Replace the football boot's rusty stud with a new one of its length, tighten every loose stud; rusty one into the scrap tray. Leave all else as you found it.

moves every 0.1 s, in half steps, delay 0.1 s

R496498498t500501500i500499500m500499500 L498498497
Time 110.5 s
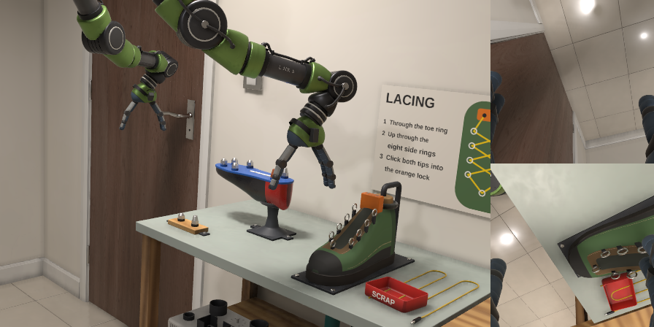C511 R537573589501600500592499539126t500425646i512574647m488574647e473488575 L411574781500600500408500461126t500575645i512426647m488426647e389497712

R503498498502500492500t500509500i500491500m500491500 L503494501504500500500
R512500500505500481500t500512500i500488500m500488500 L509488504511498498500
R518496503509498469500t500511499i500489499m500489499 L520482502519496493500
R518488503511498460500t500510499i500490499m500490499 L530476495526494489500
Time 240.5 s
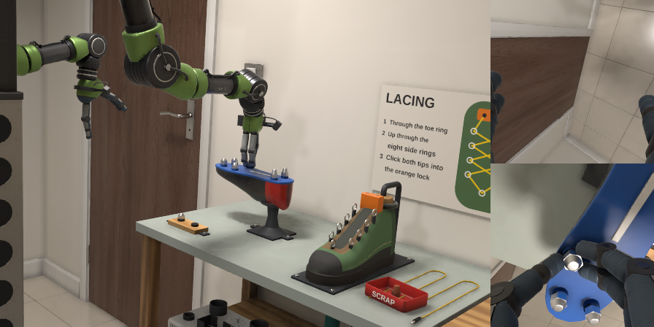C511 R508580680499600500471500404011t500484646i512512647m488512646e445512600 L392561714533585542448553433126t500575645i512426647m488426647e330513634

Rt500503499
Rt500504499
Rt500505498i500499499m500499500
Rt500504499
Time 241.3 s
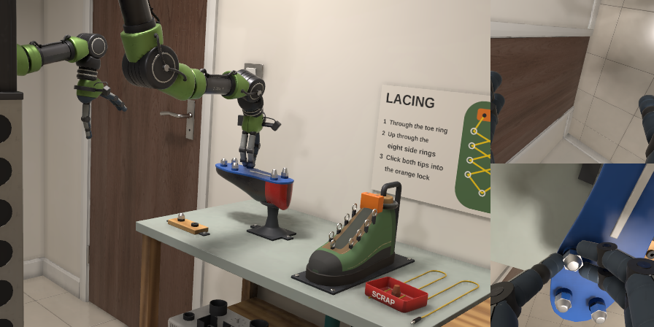C511 R508580680500600500468500405013t500483646i512513647m488513646e444513600 L392561714533585542448553433126t500575645i512426647m488426647e330513635

R499488498499438498500t500496500i500504500m500504500
R499488498500400500500t500497500i500503500
R500490500500374500500i500504500m500502500
R498494501503364501500
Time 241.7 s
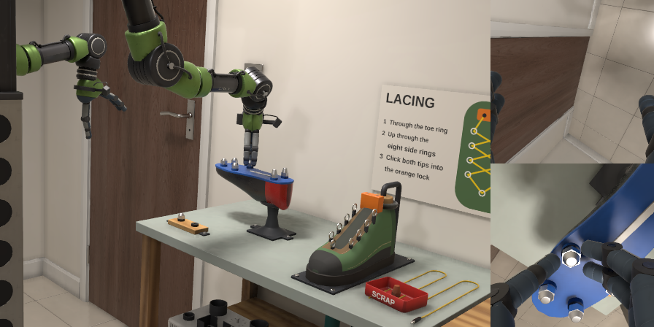C511 R507579680500600499510499400021t500479646i512517647m488518646e447511601 L392561714533585542448553433126t500575645i512426647m488426647e330513635

R500496500503362501500i500502500m500501501
R499498498500362500500m500501501
R499498498499364498500
R496496498499364498500
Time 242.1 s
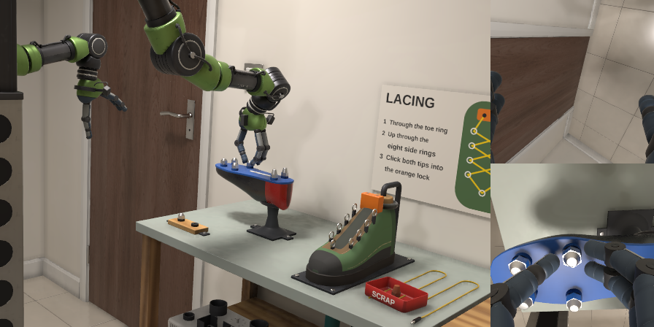C511 R507578680501600500581499442023t500479646i512520647m488519647e458505610 L393561714533585542448553433126t500575645i512426647m488426647e330513635

R496496498499364498500
R496496498498364497500
R496496498498364497500
R498496497501362497500
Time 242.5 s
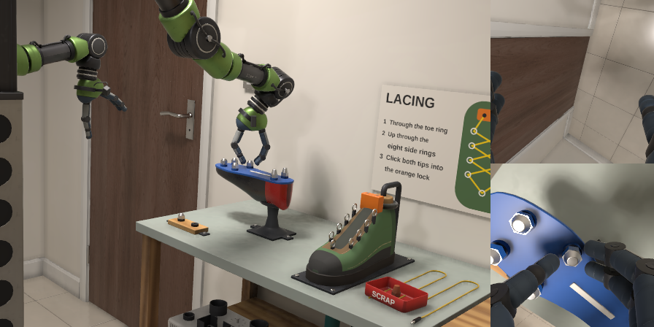C511 R507578680503600501597497522023t500479646i512520647m488519647e467494622 L392561714533585542448553433126t500575645i512426647m488426647e330513634

R498496497499362498500
R498498497499364498500
R498498497497364499500
R498500497497364499500
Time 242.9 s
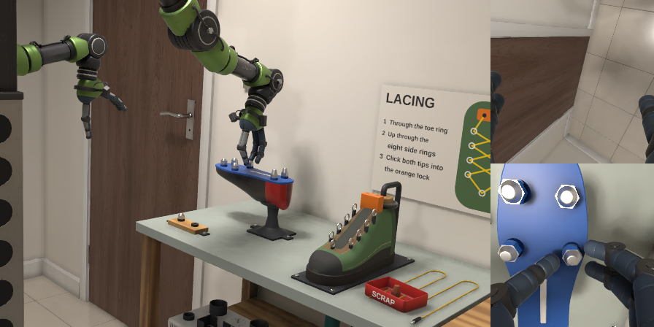C511 R508578680502600504548495588023t500479646i512520647m488519647e466490629 L392561714533585542448553433126t500575645i512426647m488426647e330513634

R499498498496362500500
R499498498494364499500
R499498498495364496500
R499498498497364495500
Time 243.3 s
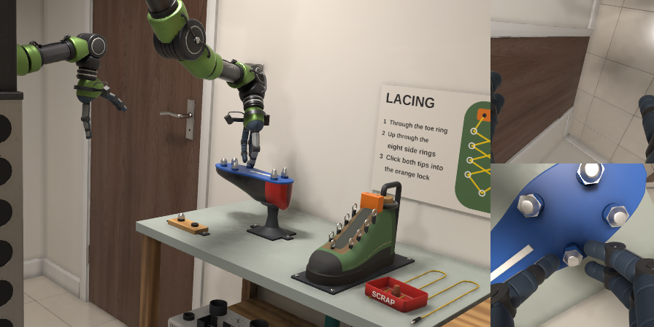C511 R508578680499600502466498594023t500479646i512520647m488519647e457496627 L392561714533585542448553433126t500575645i512426647m488426647e330513634

R500498496498362497500
R501498497499362498500
R500498496499364498500
R499500498501366497500
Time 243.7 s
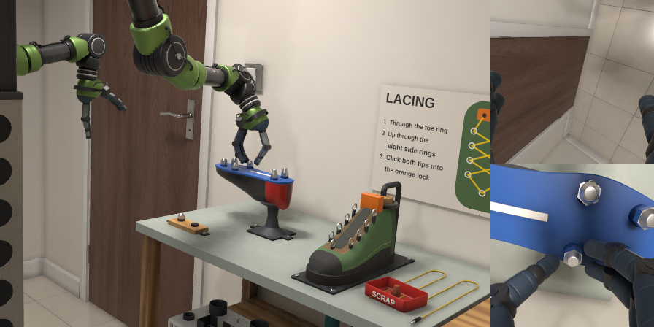C511 R508578680499600500407499536023t500479646i512520647m488519647e448506615 L392561714533585542448553433126t500575645i512426647m488426647e330513634

R499502498501368497500
R500506500502374499500
R502504499503410498500
R502502499503452498500
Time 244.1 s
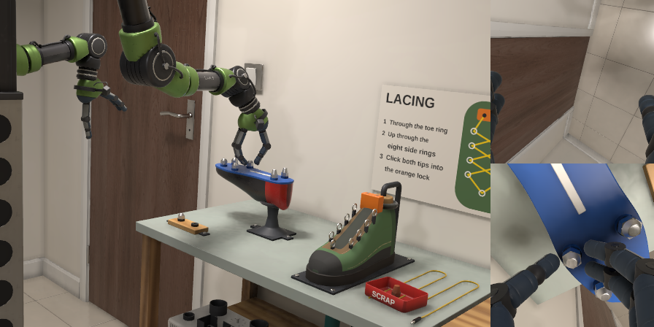C511 R508579680500600499409499458023t500479646i512520647m488519647e442512604 L392561714533585542448553433126t500575645i512426647m488426647e330513635

hold
hold
hold
R497502499500502500500t500503500i500498500m500497500
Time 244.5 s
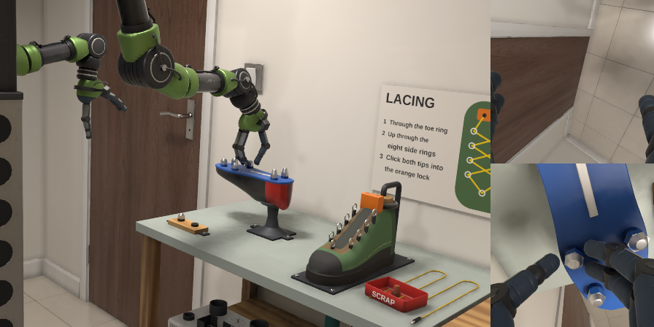C511 R508579680500600501415501447023t500479646i512520647m488519647e442513601 L392561714533585542448553433126t500575645i512426647m488426647e330513635

R498506497500504500500t500506500i500495500m500494500
R499506498500506500500
R499504498500508500500t500502500i500498500m500499500
R499500498500516500500t500504498i500497499m500496499
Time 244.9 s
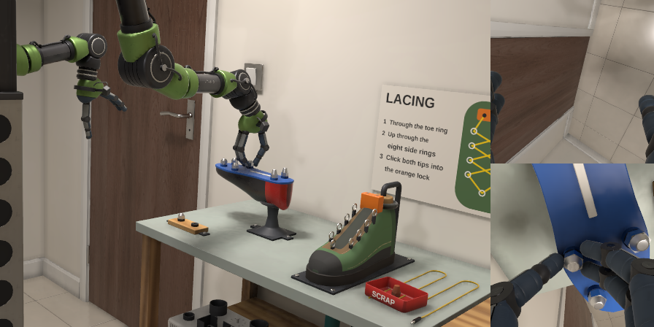C511 R508580680500600500414501449014t500484646i512516647m488515647e442513602 L392561714533585542448553433126t500575645i512426647m488426647e330513635

R499500498500528500500t500507497i500495498m500494497
R499500498500550500500t500505498i500497499m500496498
R498498497500574500500m500496499
R498498497500600500500t500505499i500499500
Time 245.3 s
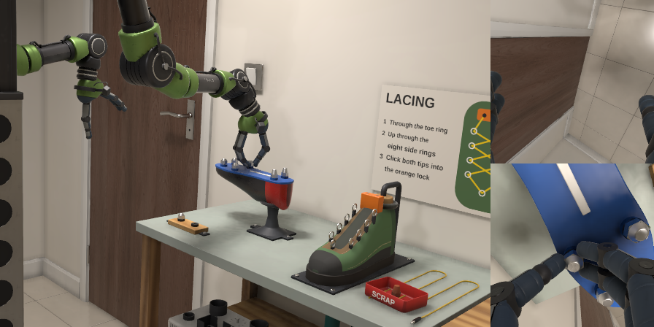C511 R508580680500600500405500468010t500486645i512513645m488513646e442512603 L392561714533585542448553433126t500575645i512426647m488426647e330513635

R498498497500618500500t500506498i500498499m500496499
R498498497500630500500t500507497i500497499
R498498497500634500500t500507497m500495498
R498498497501634502500
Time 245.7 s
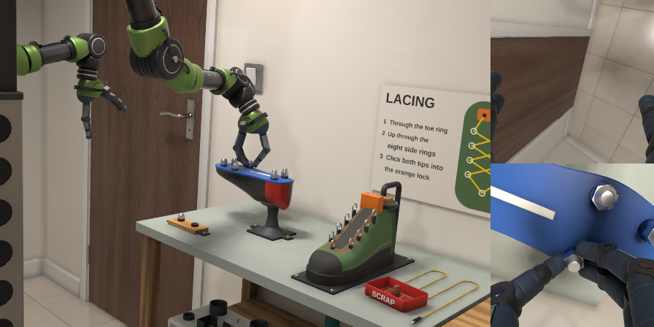C511 R508580680500600501408500539009t500486645i512512645m488513646e446508613 L392561714533585542448553433126t500575645i512426647m488426647e330513635

R498498497501634502500t500508497i500496499m500494498
R496498498502634503500t500509497m500493498
R496498498502634503500i500495499
R496498498504634502500
